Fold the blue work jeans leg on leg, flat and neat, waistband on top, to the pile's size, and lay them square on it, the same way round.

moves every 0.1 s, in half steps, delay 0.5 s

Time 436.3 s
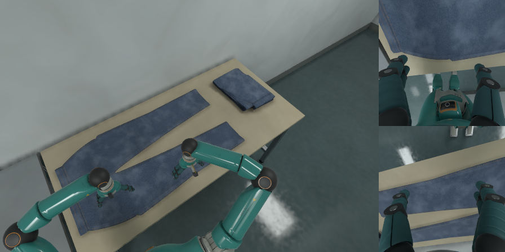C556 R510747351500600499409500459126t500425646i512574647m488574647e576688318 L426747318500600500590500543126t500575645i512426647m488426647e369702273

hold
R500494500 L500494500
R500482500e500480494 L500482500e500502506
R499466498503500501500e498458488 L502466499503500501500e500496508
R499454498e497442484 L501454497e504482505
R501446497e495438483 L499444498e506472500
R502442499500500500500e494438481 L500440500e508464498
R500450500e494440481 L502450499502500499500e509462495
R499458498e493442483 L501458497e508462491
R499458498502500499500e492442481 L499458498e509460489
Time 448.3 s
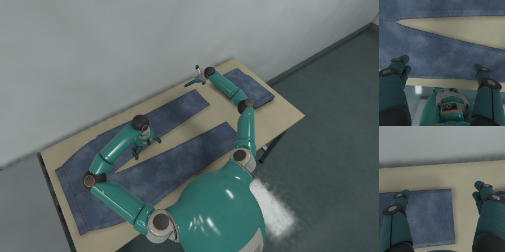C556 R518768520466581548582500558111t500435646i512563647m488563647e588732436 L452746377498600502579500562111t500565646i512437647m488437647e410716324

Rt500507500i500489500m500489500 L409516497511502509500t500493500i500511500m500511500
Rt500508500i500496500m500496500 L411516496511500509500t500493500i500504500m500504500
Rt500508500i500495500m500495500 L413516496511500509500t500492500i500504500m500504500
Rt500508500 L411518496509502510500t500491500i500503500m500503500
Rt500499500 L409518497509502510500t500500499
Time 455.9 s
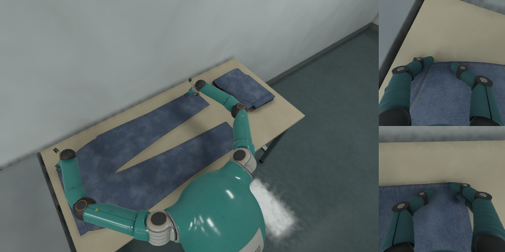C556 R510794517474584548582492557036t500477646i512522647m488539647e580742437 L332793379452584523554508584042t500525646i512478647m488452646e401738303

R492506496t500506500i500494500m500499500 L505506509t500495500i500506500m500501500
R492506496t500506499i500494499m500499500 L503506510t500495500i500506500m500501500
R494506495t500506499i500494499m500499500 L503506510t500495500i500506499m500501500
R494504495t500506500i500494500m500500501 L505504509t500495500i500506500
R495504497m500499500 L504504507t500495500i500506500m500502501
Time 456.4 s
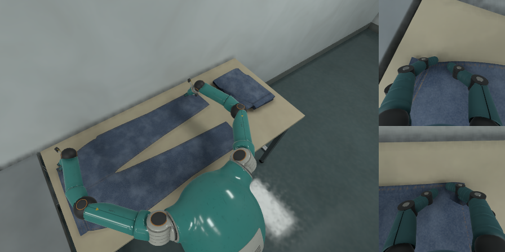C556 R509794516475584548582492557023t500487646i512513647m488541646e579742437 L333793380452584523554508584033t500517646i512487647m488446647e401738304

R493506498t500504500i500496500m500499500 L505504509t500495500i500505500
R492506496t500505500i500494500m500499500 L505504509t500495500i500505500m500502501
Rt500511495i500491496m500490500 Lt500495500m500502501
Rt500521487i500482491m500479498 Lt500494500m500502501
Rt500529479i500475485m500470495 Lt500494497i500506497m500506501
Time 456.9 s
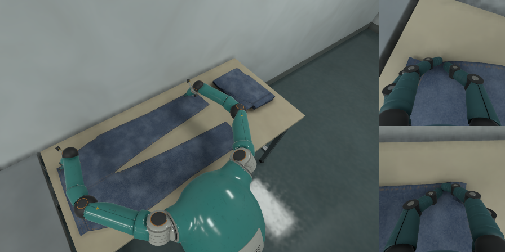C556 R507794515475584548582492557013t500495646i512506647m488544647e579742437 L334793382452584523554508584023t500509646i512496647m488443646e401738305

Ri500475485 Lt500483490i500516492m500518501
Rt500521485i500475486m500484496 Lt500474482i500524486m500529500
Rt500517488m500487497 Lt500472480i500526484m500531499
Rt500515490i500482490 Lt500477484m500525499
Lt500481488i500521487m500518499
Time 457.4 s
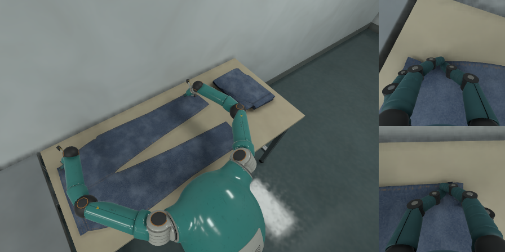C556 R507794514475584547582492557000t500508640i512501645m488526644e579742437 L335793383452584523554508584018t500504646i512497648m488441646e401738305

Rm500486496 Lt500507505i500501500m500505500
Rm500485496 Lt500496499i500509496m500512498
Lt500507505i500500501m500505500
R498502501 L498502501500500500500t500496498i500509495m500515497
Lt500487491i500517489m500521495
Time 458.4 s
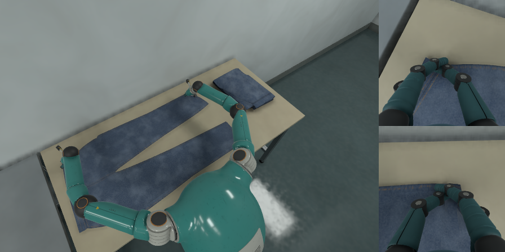C556 R506794514475584547582493557000t500511639i512494643m488526645e579742437 L334792382451584523554509584000t500488638i512505644m488481643e401738305

Rt500508493i500490493m500488497 Lt500493494i500510493m500507498
R503502503t500483504i500514502m500499500 L499502498t500515505i500486502m500494502
R506502505t500458507i500533504m500511502 L497502497t500543509i500467504m500480504
R506502505t500455507i500539504m500516502 L496502495t500552509i500461504m500476503
R505502503t500457507m500518502 L496502495t500548508m500475502
R506504505t500474501i500529502m500515501 L496504493t500546501i500472501m500487501
R506504505i500515500m500511500 L496502495t500525498m500495501
R504502505500500500500 L497504497t500507497
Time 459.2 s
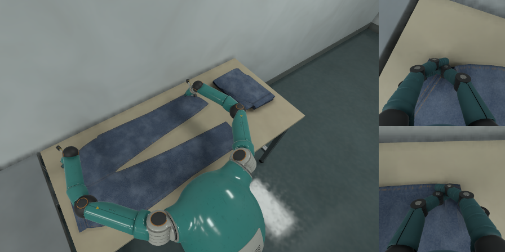C556 R507794515474584547582493557000t500507638i512496642m488525645e579742437 L334792382451584523554508584000t500490638i512503643m488482643e401738305

R506502505t500498500 L497502497i500502500m500501500
R506502505m500501500 L496502495t500487499i500513498m500509499
R506500505m500499500 L496502493t500478498i500523496m500519497
Rt500502500i500499499m500501500 L494500494t500472495i500525494m500524495
R506500505t500506499i500496499m500496500 L497500497t500481497i500518497m500519497
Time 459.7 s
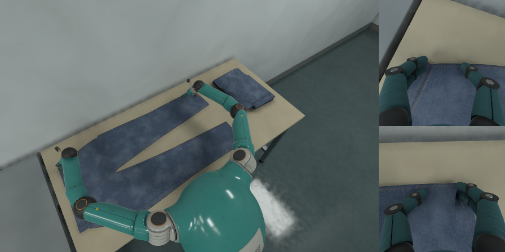C556 R508794515474584547582493557066t500459645i512539647m488545647e579742437 L333792381452584523554508584077t500554647i512461647m488458647e401738304

R506500505t500510499i500493499m500493500 L497500497i500511499m500512499
R506500505t500510499i500493500m500492500 L497500497t500500501i500505502m500506501
R503500503t500506500m500493500 L497500497t500502502m500503502
R503500503t500503500i500496500m500495500 L496500495t500503502i500501502m500501502
R503500503t500502500i500497500m500496500 L496502495i500500502
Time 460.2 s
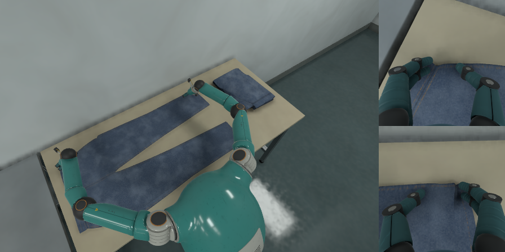C556 R509794516474584547582493557066t500459645i512539646m488546646e580742437 L332792379452584523554508584025t500524642i512485642m488479643e400738303

R505502503 L496502495t500502501
R505502503 L496502495
R503500503i500499500 L496502495m500499501
R504500505 L496502495
R504494501 L498494494t500501500
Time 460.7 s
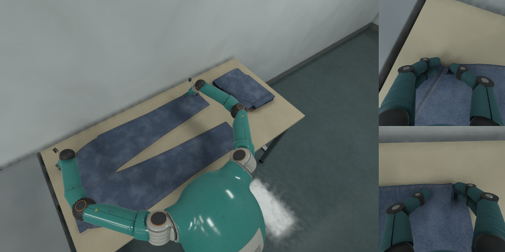C556 R511793517474584547582493557049t500469645i512532646m488538646e580742437 L331792378451584523554508584021t500525644i512489645m488485645e400738302

R505484496497500499500 L502486493499502498500m500498501
R506476494496500499500t500499501 L504476492499504496500
R507470489496500499500t500493501i500506500 L507470489498506494500t500504501i500481501m500485501
R510466486493500498500t500488501i500511501m500505501 L510464486498508492500t500512501i500473501m500478501
R510462484491500497500 L510460484497508490500t500514501i500473501m500477501
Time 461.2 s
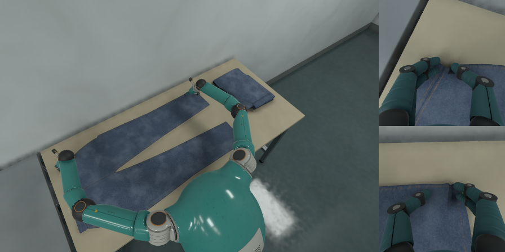C556 R512793518474584547582493557046t500470645i512531646m488536646e581742437 L331792377452584523554508584022t500527645i512489646m488486645e400737301

R512464484491500497500i500506500m500504500 L511462482497508490500t500511500i500483500m500485500
R512466484491500497500 L511466482497508490500
R514466483491500497500 L511466482497508490500
R511464482491500497500 L511464482497508490500
R511462482491500497500 L511460482497508490500
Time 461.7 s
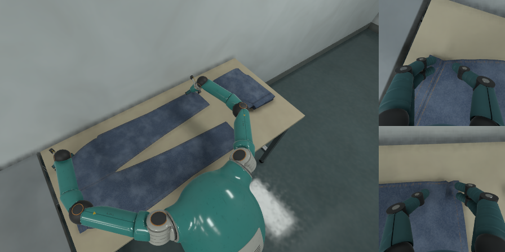C556 R514785515476587542582495558062t500460646i512539647m488539647e582738437 L333783373458587524559506580052t500536646i512467647m488467647e399733297

R512460484491500497500 L512460484497508490500
R512462486491500499500 L509462482497508490500
R510468486491500499500 L508466485498506492500
R509472489493500498500e498478501 L507472489498506494500
R506480492495500497500 L506482492498504494500
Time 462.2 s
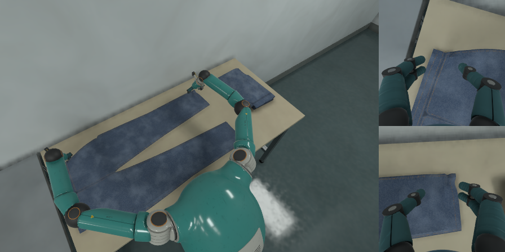C556 R517776510478591535581497558066t500458646i512541647m488541646e584733437 L336775369467591525565503576065t500542646i512460647m488459647e399728294

R505488494 L503490495
hold
hold
L500500500
hold
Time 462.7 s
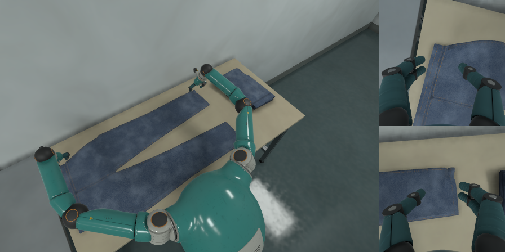C556 R521766506480594529581500558066t500458646i512541646m488541646e584728437 L339765365476594525570500571065t500542645i512460647m488459647e399725293

hold
R502500499 B500499501
R504500499500502500500 B499497503
R506500498 B499496505
R508500498500502500500 B499495506
R509500495500504500500 B499493507
R509502495 B499492508
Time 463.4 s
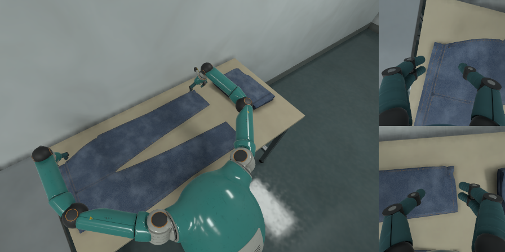C556 R521766506480594528581500558066t500458646i512541646m488541646e584727437 L339765364476594525570499571065t500542645i512460647m488459647e399724293

R513502494498504501500 B499491510
R515500493498506501500 B498490511
R515498493500506500500 B498489512
R516498491 B498488513
R517500493500504500500 B498487514
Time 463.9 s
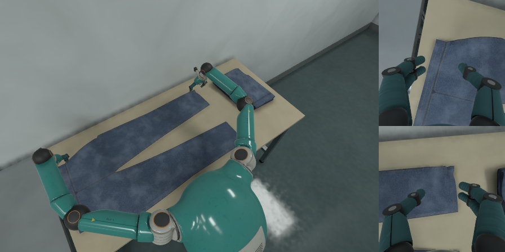C556 R521766506480594528582499558066t500458646i512541646m488541646e586727439 L340765361475594524568499573065t500542645i512460647m488459647e402724291

R519502492500506500500 B498486515
R520500490500508500500 B498485516
R520500490500508500500 B498485517
R520500490500506500500 B497485517
R519500488500506500500 B497484517
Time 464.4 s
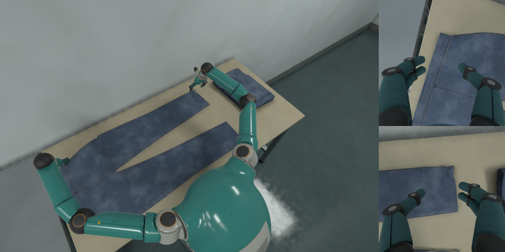C556 R521766506480594528582500558066t500458646i512541646m488541646e590727444 L343765355474594523565499576065t500542645i512460647m488459647e409724288

R521498487498506501500 B497483517
R522500489498506501500 B498483518
R522502491500508500500 B498484518
R520500490500508500500 B497484518
R519498488500508500500 B497484518
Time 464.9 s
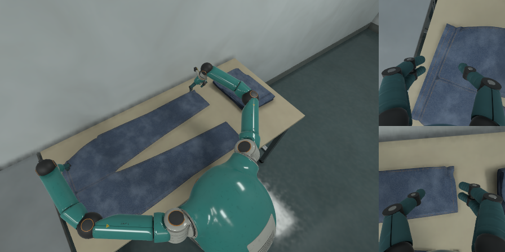C556 R521766506480594529582500558066t500458646i512541646m488541646e595726450 L348765345473594521559499580065t500542645i512460647m488459647e417724284

R521500487500506500500 B497484518
R520500492500506500500 B498484517
R518500490500506500500 B498484516
R518500490500506500500 B498485516
R518500490497506499500 B497486515
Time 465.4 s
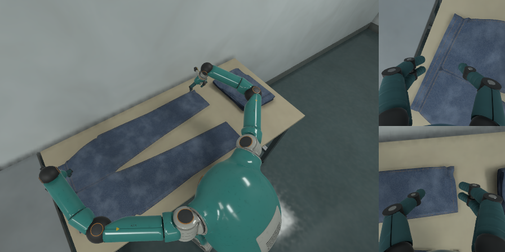C556 R521766506480594528582500557066t500458646i512541646m488541646e599724456 L353765337472594519554499584065t500542645i512460647m488459647e427724280

R518500490498506501500 B498487514
R516500491500506500500 B498488513
R515500493 B498489513
R512500492500504500500 B498489512
R510500493500504500500 B499490510
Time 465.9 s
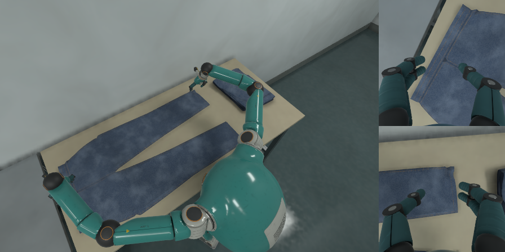C556 R521766506480594528582500558066t500458646i512541646m488541646e603722463 L359765330470594517549499587065t500542645i512460647m488459647e436724277

R511500496500504500500 B499492509
R510500497 B499493508
R506500494500502500500 B499494506
R505500496 B499496505
R504500499500502500500 B499497504
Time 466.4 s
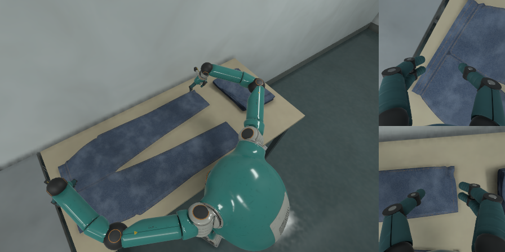C556 R521766506480594528582500558066t500458646i512541646m488541646e605720468 L363764325470594516545499589065t500542645i512460647m488459647e442724276

hold
hold
R500500500
hold
hold
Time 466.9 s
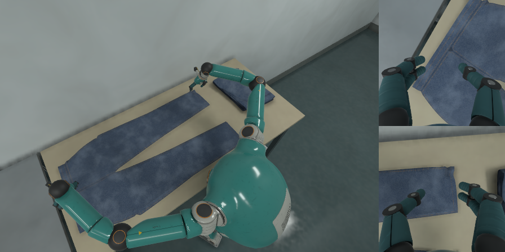C556 R521766506480594528582500558066t500458646i512541646m488541646e605719470 L365765322469594515543499590065t500542645i512460647m488459647e446724275

R501502502499496498500t500502500i500498500m500498500
R499506504499490498500t500505500i500495500m500495500
R497508505499484496500
R496510508500478494500t500505500i500495500m500495500
R495514512500472494500
R495516512500468492500t500513498i500491499m500491499
R495516512500468492500t500505499i500497500m500497500
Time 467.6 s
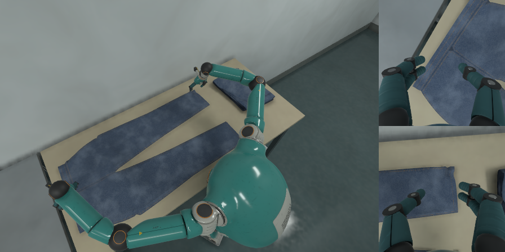C556 R521766507480594528580500560064t500458646i512540646m488540646e605719470 L365765322469594515543499590065t500542645i512460647m488459647e446724275

R495516512500468492500t500499500i500500501m500500501
R498518513500466492500t500495501i500503501m500503501
R495518512499466490500i500502500m500502500
R495516512499466490500
R495516512500466492500
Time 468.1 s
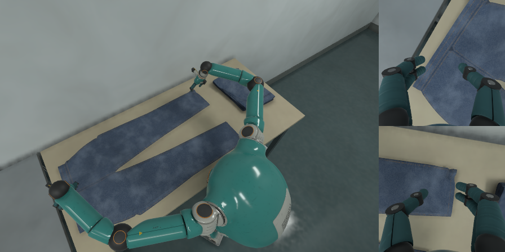C556 R520770509479595522563496577046t500469645i512532646m488532646e602722471 L365765322469594515543499590065t500542645i512460647m488459647e446724275

R496516514500468492500
R495518512500468492500
R495518512500466492500
R495518512499466490500
R493516513499466490500
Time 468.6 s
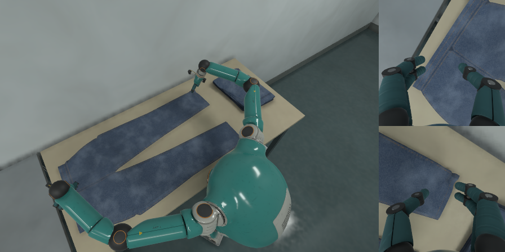C556 R519774512482597514535493593051t500466646i512533647m488533647e597726472 L365765322469594515543499590065t500542645i512460647m488459647e446724275

R495518512500468492500
R495518512500468492500
R495516512500466492500
R495516512500466492500
R495518512500466492500
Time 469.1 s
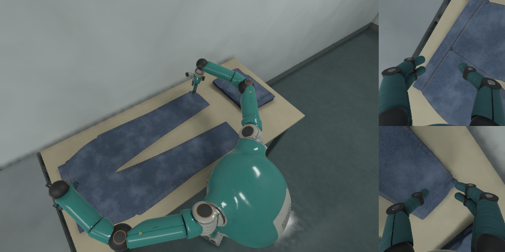C556 R517780515487599506500494600051t500466646i512533647m488533647e590730473 L365765322469594515543499590065t500542645i512460647m488459647e446724275

R493518513500466492500
R495518512499468490500
R495514510500472492500
R496512508500476494500
R498510507501482496500
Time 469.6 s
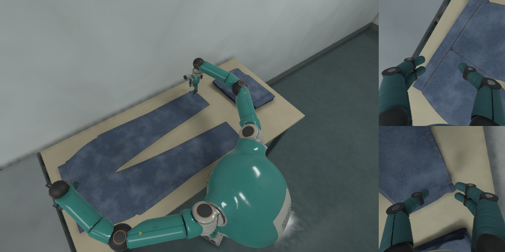C556 R516784518492600502471496596051t500466646i512533647m488533647e581733473 L365765322469594515543499590065t500542645i512460647m488459647e446724275

R497508505501488496500
R499504503501494497500
R500500500
hold
hold
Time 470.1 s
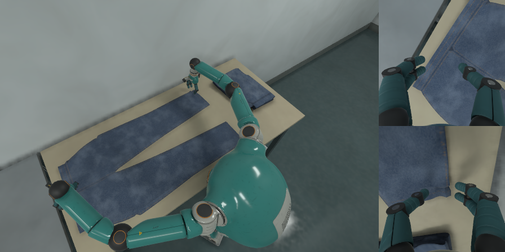C556 R515788521499600500445500584051t500466646i512533647m488533647e572735471 L365765322469594515543499590065t500542645i512460647m488459647e446724275

R498504501
R496506499
R492510496
R492512496
R490516495e492500500
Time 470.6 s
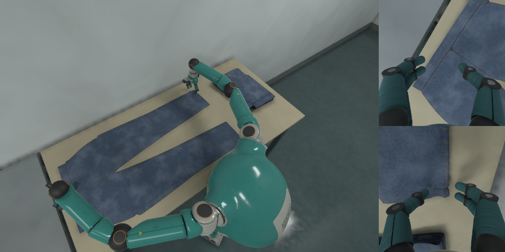C556 R515788521500600500443500582051t500466646i512533647m488533647e572735471 L365765322469594515543499590065t500542645i512460647m488459647e446724275

R490516495
R490514495
R491512497
R493510498
R495508497
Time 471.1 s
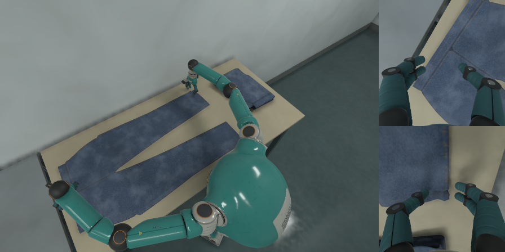C556 R513791520500600500443500582051t500466646i512533647m488533647e570735471 L365765322469594515543499590065t500542645i512460647m488459647e446724275

hold
hold
Rt500499500
hold
Rt500504500i500496500m500496500
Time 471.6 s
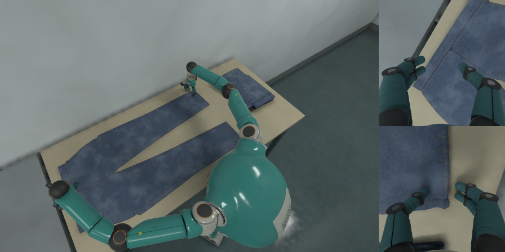C556 R511794520500600500443500582051t500466646i512533647m488533647e569737471 L365765322469594515543499590065t500542645i512460647m488459647e446724275

R499504498i500495500m500495500
R501504496t500505500i500495500
R503504495t500505500i500495500m500495500
R503504495t500505500i500495500m500495500
R503504495t500504500i500495500m500495500
R503504497t500504500i500495500m500495500
R503504497t500504500i500495500m500495500
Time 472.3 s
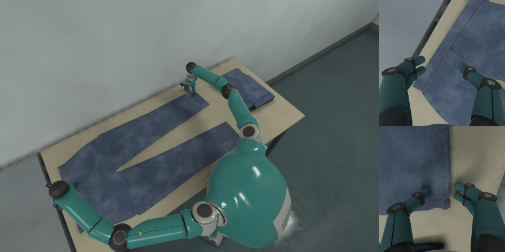C556 R511794519500600500443500582044t500469645i512530647m488530647e569737471 L365765322469594515543499590065t500542645i512460647m488459647e446724275

R503504497t500504500i500495500m500495500
R503504495t500504500i500495500m500495500
R503504495t500504500i500495500m500495500
R503504495t500504501i500495500m500495500
R503504497t500504501i500495500m500495500
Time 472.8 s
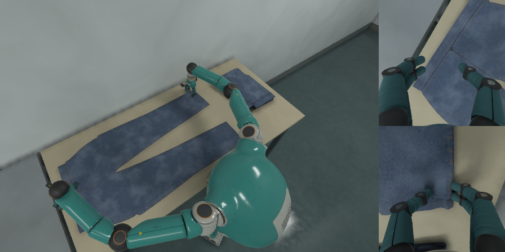C556 R512794518500600500443500582031t500475645i512523647m488523647e572737471 L365765322469594515543499590065t500542645i512460647m488459647e446724275

R503504497t500504501i500495500m500495500
R505506494t500505500i500495500m500495500
R505506494t500505500i500495500m500495500
R503506495t500505500i500495500m500495500
R503506497t500505500i500494500m500494500
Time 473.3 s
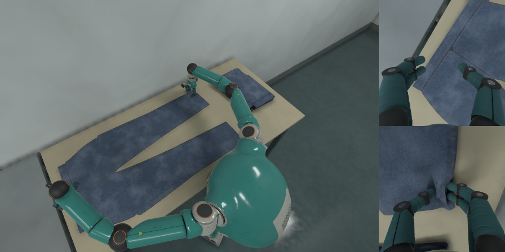C556 R513794516500600500443500582019t500480645i512516647m488516647e574736472 L365765322469594515543499590065t500542645i512460647m488459647e446724275

R503506497t500505500i500494500m500494500
Rt500505500i500494499m500494499
Rt500505500i500494499m500493499
Rt500500499i500493499m500493499
Rt500500499m500493499
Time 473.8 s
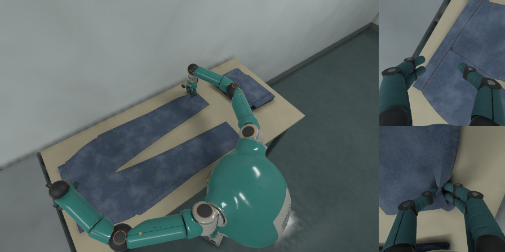C556 R514794515500600500443500582006t500487645i512510647m488510647e576736472 L366765322469594515543499590065t500542645i512460647m488459647e446724275

Rt500508497i500494497m500493497
R502506499t500520491i500486492m500485492
Rt500530483i500479487m500478486
Rt500532480i500475485m500475485
hold
Rt500531481
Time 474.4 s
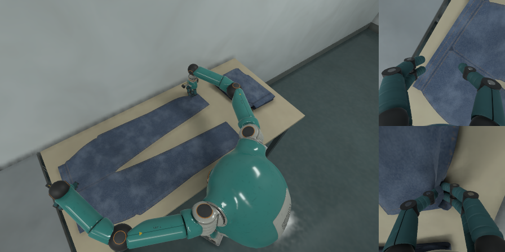C556 R514794515500600500443500582001t500487646i512505648m488505648e577736472 L365765322469594515543499590065t500542645i512460647m488459647e446724275

Ri500476486
hold
R503500497501500502500
R506492492503500501500
R509484487505500503500
R510474484508500506500
R512466479509500508500
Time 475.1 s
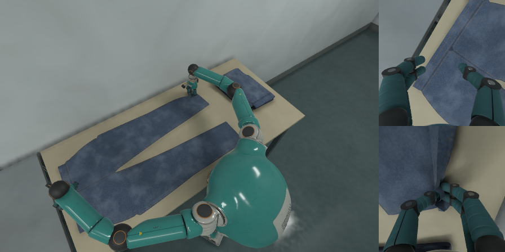C556 R514794515500600500443500582000t500490645i512505647m488505647e577736472 L365765322469594515543499590065t500542645i512460647m488459647e446724275

R513464475509500508500
R514464472509500508500
R514466472510500505500
R515468474510500505500
R515470474509498508500
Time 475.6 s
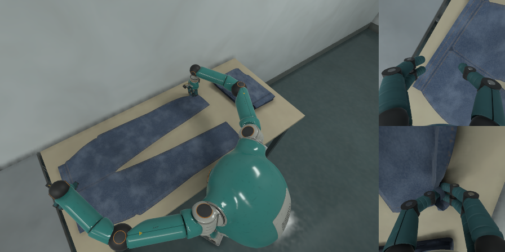C556 R516789511496600506443493582000t500490645i512505647m488505647e586733473 L365765322469594515543499590065t500542645i512460647m488459647e446724275

R515474474509498508500
R515476474509500508500
R515478474511500507500
R515482474511500507500
R514484477508500506500
